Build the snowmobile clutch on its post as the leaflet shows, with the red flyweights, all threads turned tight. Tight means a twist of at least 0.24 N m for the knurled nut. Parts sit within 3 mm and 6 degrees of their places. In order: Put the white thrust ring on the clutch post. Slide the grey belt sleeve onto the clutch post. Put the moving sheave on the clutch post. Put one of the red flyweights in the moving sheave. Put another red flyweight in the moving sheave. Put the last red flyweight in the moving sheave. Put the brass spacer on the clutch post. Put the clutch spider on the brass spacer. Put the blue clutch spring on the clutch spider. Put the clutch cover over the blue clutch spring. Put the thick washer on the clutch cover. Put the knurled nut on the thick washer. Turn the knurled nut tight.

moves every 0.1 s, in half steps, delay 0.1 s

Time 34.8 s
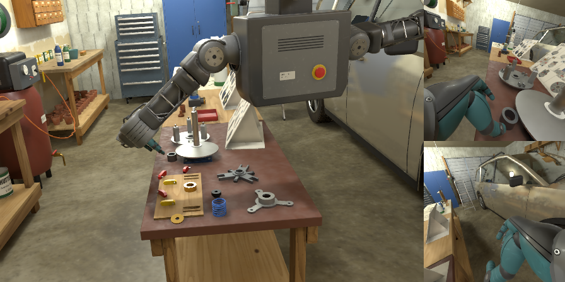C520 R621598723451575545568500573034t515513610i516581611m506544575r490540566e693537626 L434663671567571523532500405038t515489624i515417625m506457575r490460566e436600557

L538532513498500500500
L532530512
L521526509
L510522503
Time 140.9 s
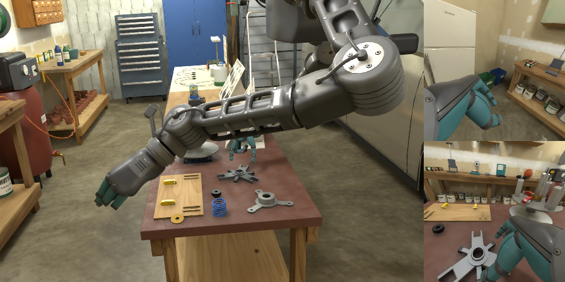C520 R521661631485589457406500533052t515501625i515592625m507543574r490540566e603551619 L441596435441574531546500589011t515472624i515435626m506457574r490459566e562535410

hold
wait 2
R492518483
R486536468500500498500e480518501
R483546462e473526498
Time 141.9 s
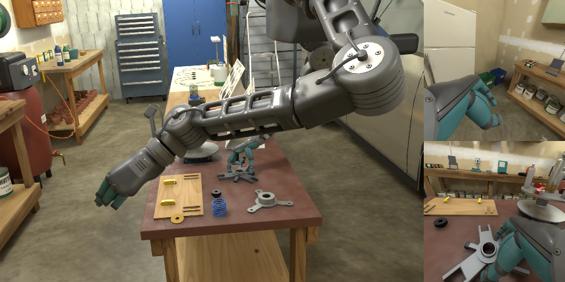C520 R518671624485589457406501533052t515501625i515592625m507543574r490540566e596557617 L441596435441574531546500589011t515472624i515435626m506457574r490459566e562535410

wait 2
R500500500
Rt500503500i500495500
R498500502
R498500502500500502500t500503500i500495500e499498506
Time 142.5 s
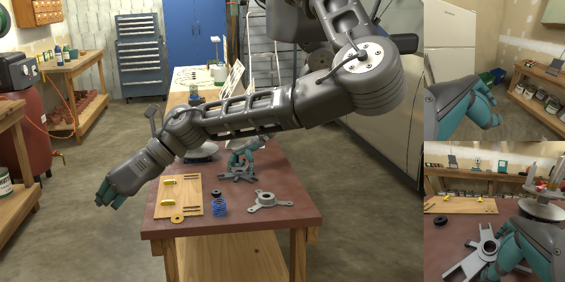C520 R518673624485589457406501533051t515502625i515591625m507543574r490540566e595558616 L441596435441574531546500589011t515472624i515435626m506457574r490459566e562535410

Rt500503500i500495500e499498506
Rt500503500i500495500
Rt499503500i500495500
Rt499504500i500495500
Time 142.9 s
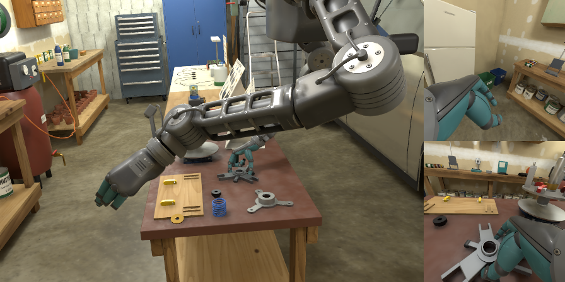C520 R518673624485589457406500533044t516505625i515584625m507543574r490540566e595558617 L441596435441574531546500589011t515472624i515435626m506457574r490459566e562535410

Ri499500500
Ri500501500
hold
R500500502t499504500
hold
R500500502t500499500
Rt500509500i500490500m500500499r500500499
Rt500519499i501480498m500500497r500500497
Rt501527497i502474496
Rm500500497r500500497
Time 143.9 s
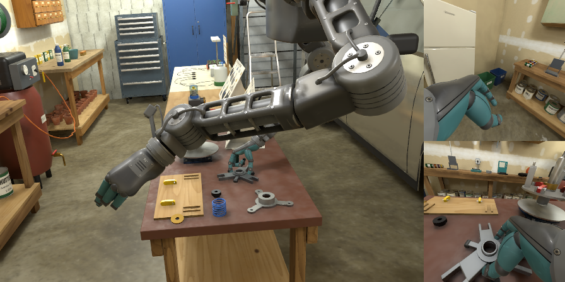C520 R518673624485589457406500533039t516508625i515581625m507543572r490540564e595558617 L441596435441574531546500589011t515472624i515435626m506457574r490459566e562535410

Rt501528496i502474495m500500497r500500497
Ri502473495m500500497
Rt501528495m500500497r500500497
hold
Ri503473494m500500497r500501497
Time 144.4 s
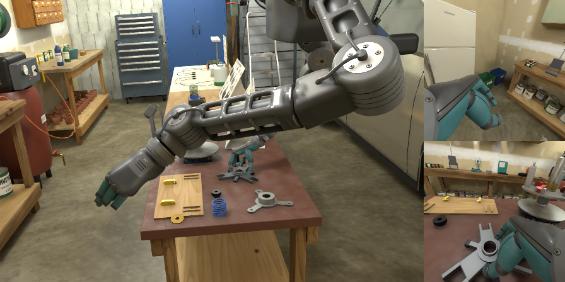C520 R518673624485589457406500533037t516510625i514580625m507543568r490540560e595558617 L441596435441574531546500589011t515472624i515435626m506457574r490459566e562535410

Re502498512
Re500492532
Rt501529495i503472494m500501498r500501499e500488546
R500500502e496486549
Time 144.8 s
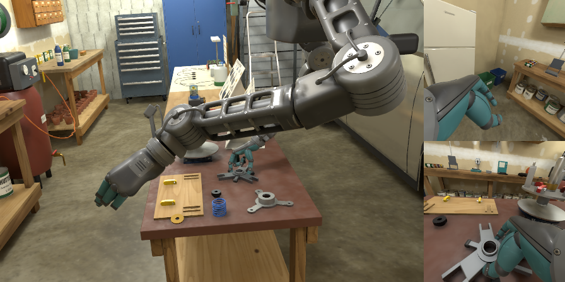C520 R518673624485589457406500533037t515510624i514580625m507543565r490541557e595557619 L441596435441574531546500589011t515472624i515435626m506457574r490459566e562535410

Re496488545
Rm500501499r500501499e493490539
Re493490535
Re490492532
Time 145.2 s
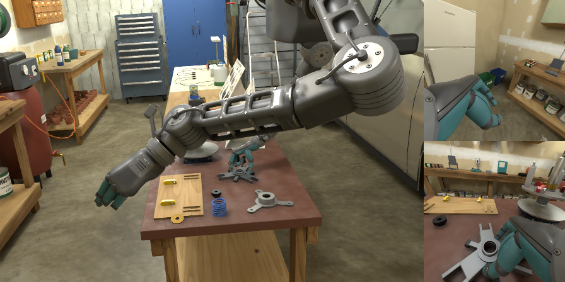C520 R518673624485589457406500533038t515510624i514580625m507545563r490543556e594555629 L441596435441574531546500589011t515472624i515435626m506457574r490459566e562535410

Re490492530
Re490492530
Re490492528
Re490494528
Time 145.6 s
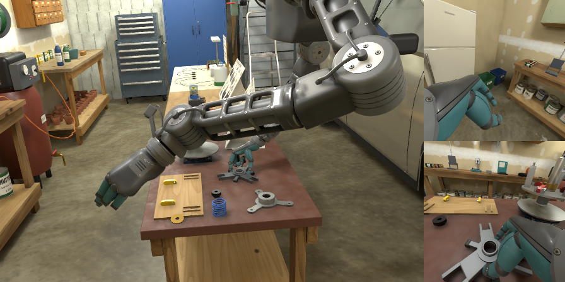C520 R518673624485589457406500533038t515510624i514580625m507545563r490543555e592553635 L441596435441574531546500589011t515472624i515435626m506457574r490459566e562535410

R500500502e489494526
Re489494526
Re485494526
Re485494526
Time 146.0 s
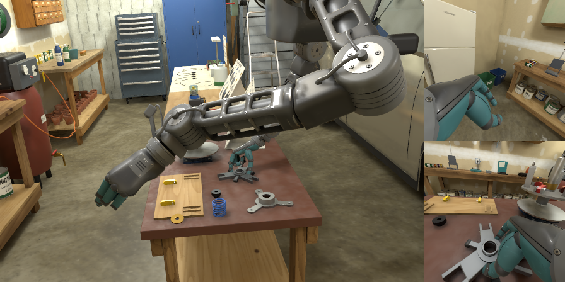C520 R518673624485589457406500533038t515510624i514580625m507545563r490543555e590552640 L441596435441574531546500589011t515472624i515435626m506457574r490459566e562535410

Re483494526
R500500500500500500500e481492527
Re480492529
Re478492529
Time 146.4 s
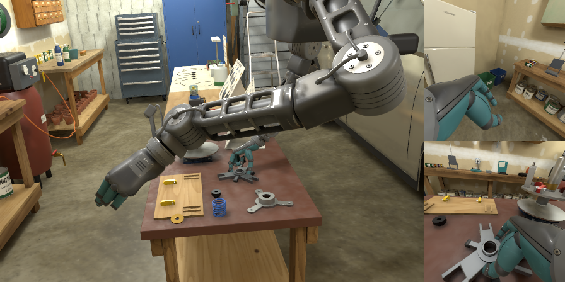C520 R518673624485589457406500533038t515510624i514580625m507545563r490543555e587551645 L441596435441574531546500589011t515472624i515435626m506457574r490459566e562535410

Re476492531
Re470492532
R500498502e466492533
R498486502e482484529
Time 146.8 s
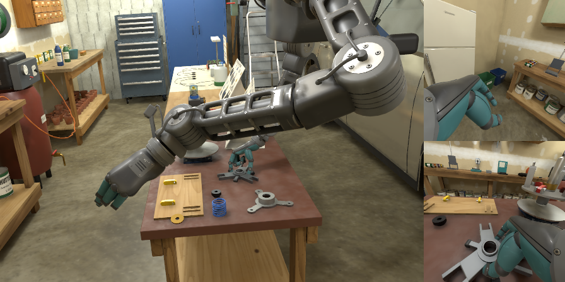C520 R518673624485589457406500533038t515510624i514580625m507545563r490543555e582550651 L441596435441574531546500589011t515472624i515435626m506457574r490459566e562535410

R500466502e509474521
R500438500500500500500e537458517
R500414500e554442515
R498396500
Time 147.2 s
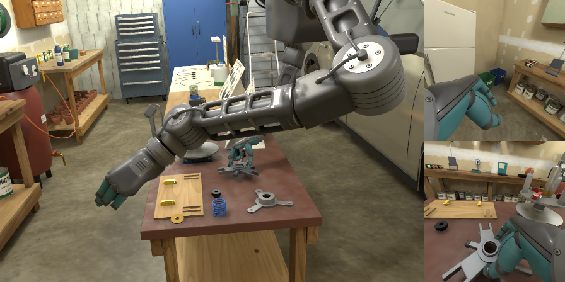C520 R518665624485589457406500533038t514510624i514580625m507545563r490543555e583544656 L441596435441574531546500589011t515472624i515435626m506457574r490459566e562535410

R498390498
R498412500498502502500
R497442504498504502500
R493464507500506500500
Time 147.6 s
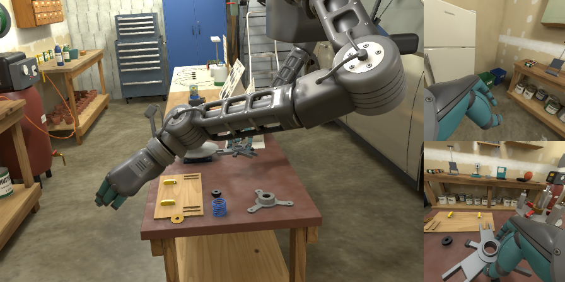C520 R518645625485589457406500534038t514510624i514580625m507545563r490543555e598531655 L441596435441574531546500589011t515472624i515435626m506457574r490459566e562535410

R495472507500506500500
R497476506502506498500
R495470507500504500500e555516402
R496468503498504502500e552518392
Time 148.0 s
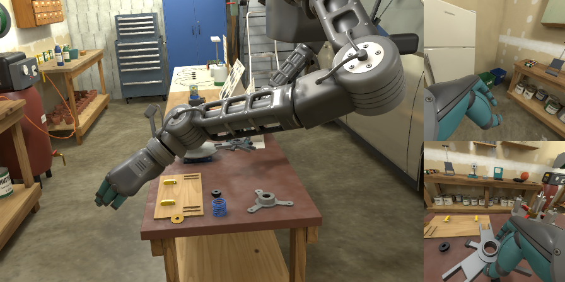C520 R517640627484590459407501537037t514510624i514580625m507545563r490543555e606530646 L441596436441574531546500589011t515472624i515435626m506457574r490459566e562535410

R493460507497508504500e538512406
R482444529500520502500e529510403
R474430546500530500500e524514390
R471430552500536500500e512518397
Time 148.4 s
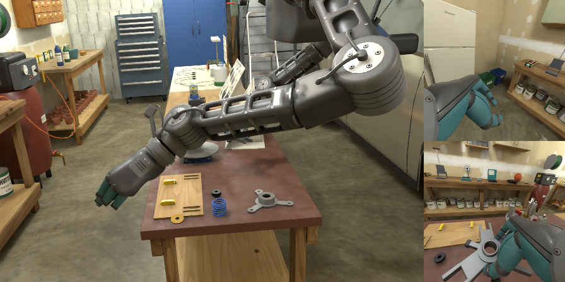C520 R515630630479589460411500546037t514510624i514580625m507545563r490543555e615533625 L441596435441574531546500589011t515472624i515435626m506457574r490459566e562535410

R471436554500538500500e501520417
R469438555500538500500e493522436
R469440553500538500500e487524447
R467442553500538502500e482528456
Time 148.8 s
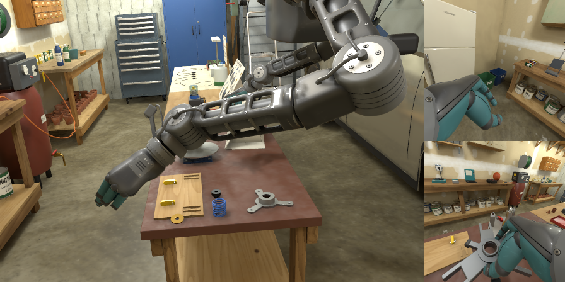C520 R509617641470589466426501568037t514510624i514580625m507545563r490543555e615537607 L441596435441574531546500589011t515472624i515435626m506457574r490459566e562535410

R467446555500538502500e475534465
R466456559498538500500e469542480
R464464563498538500500e463548495
R461474568500538500500e459550508
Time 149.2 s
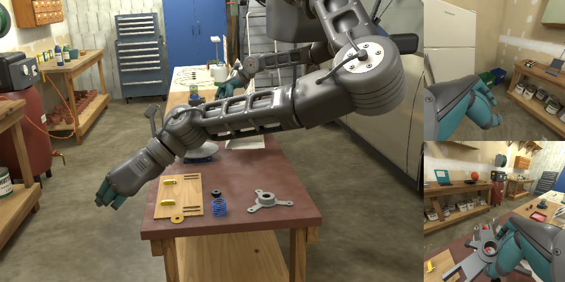C520 R503609652463589474444501583037t514510624i514580625m507545563r490543555e611544600 L441596435441574531546500589011t515472624i515435626m506457574r490459566e562535410

R459482570500538500500e452552521
R457488572500538500500e450550531
R457490572500538500500e447546541
R457494572502538500500e446542550
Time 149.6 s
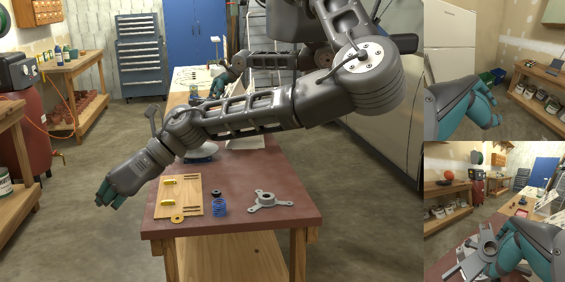C520 R493605668457589486472502596037t514510624i514580625m507545563r490543555e601554604 L441596435441574531546500589011t515472624i515435626m506457574r490459566e562535410

R462502564502534502500e454532551
R477522537500520502500e476514544
R492534513500508500500e494498529
R500526502e502496514
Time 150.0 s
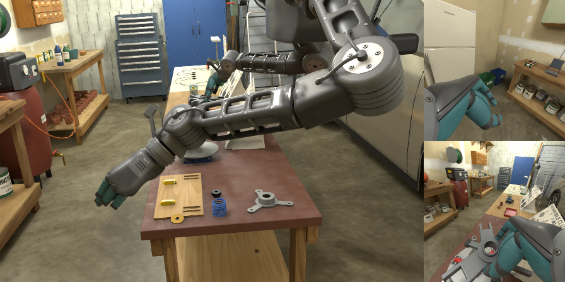C520 R487607679454589495491501600037t514510624i514580625m507545563r490543555e593560614 L441596435441574531546500589011t515472624i515435626m506457574r490459566e562535410

Re501498504
hold
hold
hold
hold
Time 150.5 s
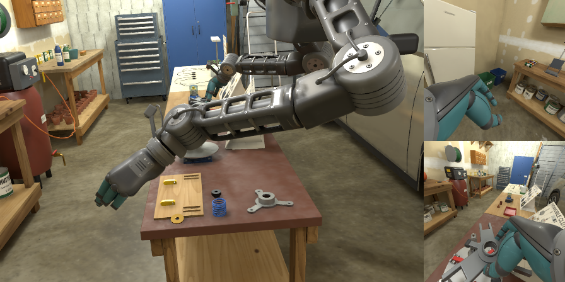C520 R487610679454589495491501600037t514510624i514580625m507545563r490543555e593560616 L441596435441574531546500589011t515472624i515435626m506457574r490459566e562535410

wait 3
R476498499500500498500e487504524
R451498498501500496500e470508548
R437498498501500496500e460510560
R445506497501500494500e461508554
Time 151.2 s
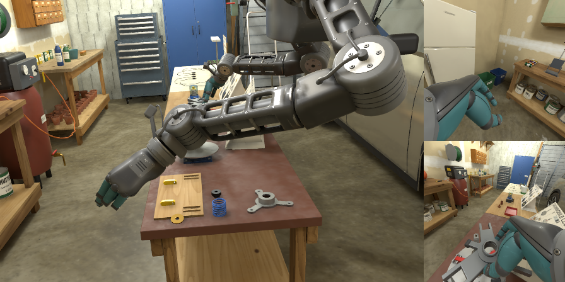C520 R482610679456589495491501600037t514510624i514580625m507545563r490543555e590561620 L441596435441574531546500589011t515472624i515435626m506457574r490459566e562535410

R467522496e472506532
R484530498e483506510
R500532500e495502505
R500524500e499498508
